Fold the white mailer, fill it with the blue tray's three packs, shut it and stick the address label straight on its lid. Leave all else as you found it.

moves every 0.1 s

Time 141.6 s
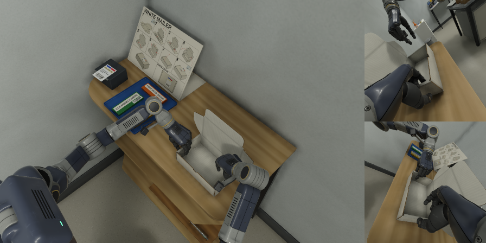C554 R535764383497600506461493592023t515520624i515573626m506543574r490540565l479540558e528752295 L498787422516598491422519560011t515472624i515435626m507458572r490459565l478460559e407768415

R502474504506518504500l500499501 Lm499496514
R502474504506517504500 Lm499495514r500500501l501501501
R502475504507517504500
R502475505506517503500
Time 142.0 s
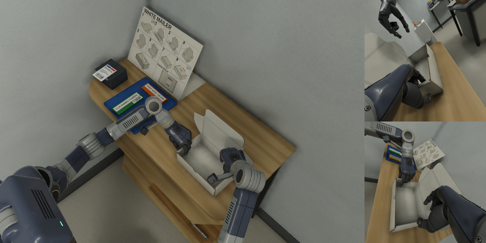C554 R536752385494598517487482598023t515520624i515573626m506543574r490540566l478539559e529751291 L498787422517598491422519559011t515472624i515435626m507457574r490460566l479461560e407768415

R502474505506517504500
R501474505507517504500 L501516499499500503500m499495512
R501475505506517504500e502492496
R501476507506517503500e502489499 L502516499
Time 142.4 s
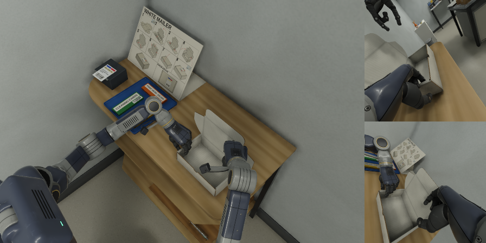C554 R536740388495596528514473595023t515520624i515573626m506543574r490540566l478539559e529748290 L498787422517598490422520559011t515472624i515435626m507457574r490460566l479461560e407769415

R502479512506517503500e501489503
R503483518506517502500 Lm499496511
R505485524506518501500
R505487528506518501500
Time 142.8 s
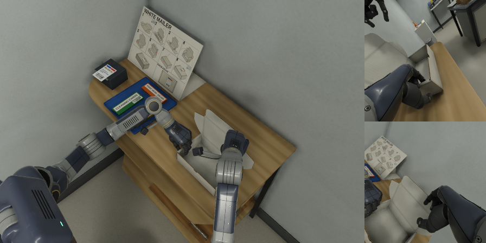C554 R537732395500593537539465585023t515520624i515573626m506543574r490540566l478539559e529743294 L498787422517598490422520559011t515472624i515435626m506457574r490460566l479461560e407769415

R505489529506518501500
R505490530506518501500
R505489530506518500500 Lm499496510
R505491526505516500500
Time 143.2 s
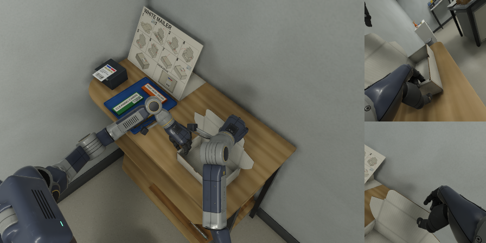C554 R539726409510589544561459568023t515520624i515573626m506543574r490540566l478539559e526737305 L498787422517598490422520559011t515472624i515435626m506457574r490460566l479461560e407769415

R503495515503509500500
hold
Lm500497510
hold
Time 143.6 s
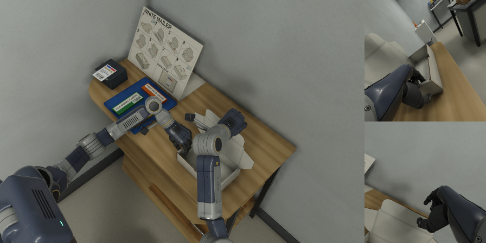C554 R540725413514588545566458562023t515520624i515573626m506543574r490540566l478539559e524736308 L498787422517598490422520559011t515472624i515435626m505457574r490460566l479461560e407769415

hold
Lm500497510
R503502500
hold
hold
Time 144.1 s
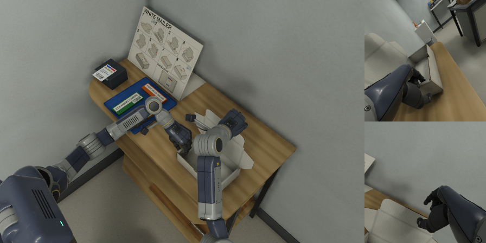C554 R540725413514588545566458562023t515520624i515573626m506543574r490540566l478539559e524736308 L498787422517598490422520559011t515472624i515435626m506457574r490460566l479461560e407769415

Lm500497509
hold
Rt500502500i500497500 Lm500498509
R502506500t500505500i500494500
R502512500i500494500e502506495
R502515499t500504500i500494500e503507493
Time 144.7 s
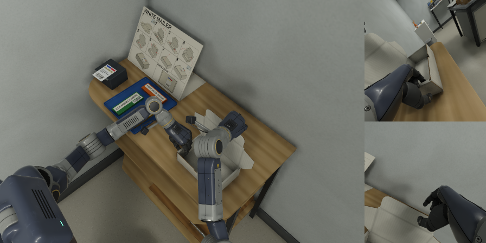C554 R540727413514588545566458562017t515524624i515569626m506543574r490540566l478539559e525737307 L498787422517598490422519559011t515472624i515435626m507457573r490460566l479461560e407768415

R501516498500501500500t500504500i500495500
R501516499t500504500
R501516499t500504499i500494498 Lm499498510
R501512499t500502500i500500499
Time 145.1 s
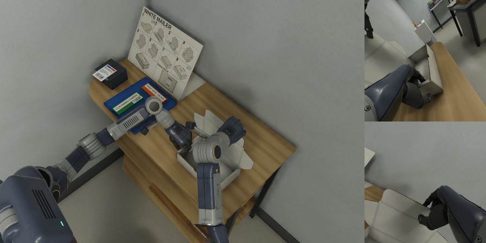C554 R540735412515588545567457561008t515529624i515562625m506543574r490540566l478539559e525741305 L498787422517598490422519559011t515472624i515435626m506457573r490460566l479461560e407769415

Ri500501500
Rm500500501
hold
Lm500498511
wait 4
Rt500505500i500495500 Lm499497510
hold
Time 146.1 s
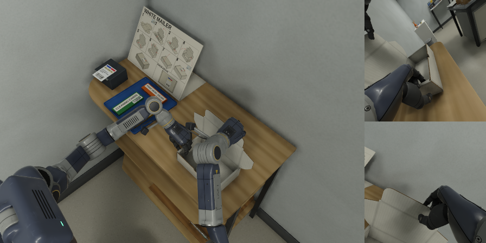C554 R540735412515588545567457561008t515530624i515564626m506543575r490540566l478539559e525742305 L498787422517598490422519559011t515472624i515435626m507458573r490460566l479461560e407769415

Rt499505500i500495500
Rt500505500i501494500
Rt500504500i501494500
Rt500505500i501494500 Lm499497510
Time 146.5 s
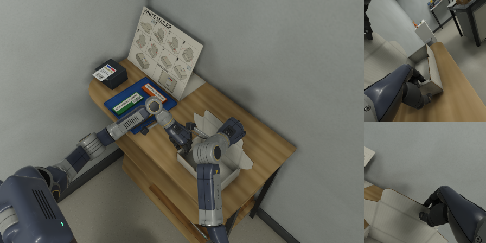C554 R540735412515588545567457561000t515537624i516557626m506543575r490540566l478539559e525742305 L498787422517598490422519559011t515472624i515435626m506458573r490460566l479461560e407769415

Rt500505500i501493499
Rt500505500i501496500
Rt501508497i502490496m500500499
Rt502520491i504478490m500500497r500500497l501501498
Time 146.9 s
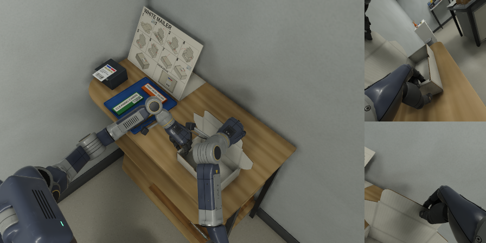C554 R540735412514588545567457561000t515539625i517554626m506543574r490540566l478539559e525742305 L498787422517598490422519559011t515472624i515435626m506458573r490460566l479461560e407769415

R501501501t504531484i506468482
Rt504532483i506469482m500500497r500500497l501501497
Ri507469482m500500497r500500497
Rm500500497l500500498
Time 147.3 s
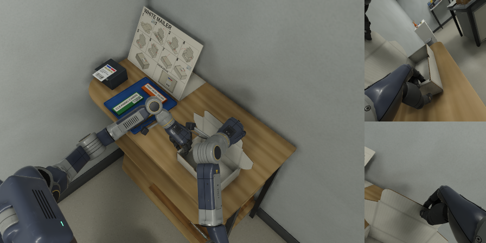C554 R540735412514588545567458561000t515541624i516553625m506543570r490540562l479540556e525742305 L498787422517598490422519559011t515472624i515435626m506458573r490460566l479461560e407769415

Rm500500497r500500497l500500498
Ri507468482m500500497l500500498
R500500499501500499500m500500497r500501497l500501498
R498501497504500497500
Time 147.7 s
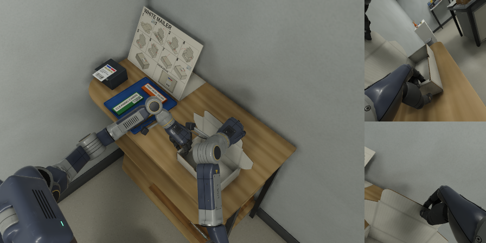C554 R540735412515588546566457561000t515541624i516553625m506543567r490540559l478540554e525742305 L498787422517598490422519559011t515472624i515435626m506458573r490460566l479461560e407769415

R496502495506500494500m500500497r500501498l500501498
R493504493509500490500
R491505491512500487500
R489508489513500486500m500501499r500501499l500501499e501528479
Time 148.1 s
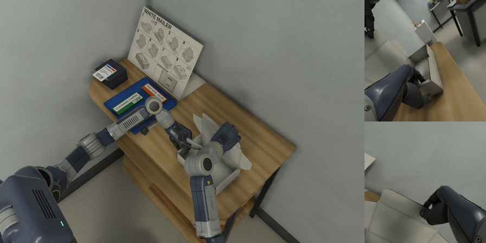C554 R538736409525580555561443556000t515541624i516553625m506544564r490541557l478541552e527751299 L498787422517598490422519559011t515472624i515435626m506458573r490460566l479461560e407769415

R489511489513500486500 Lm500496510
R490514490512500487500
R492517492511500487500m500501499r500501499
R493520493510500488500
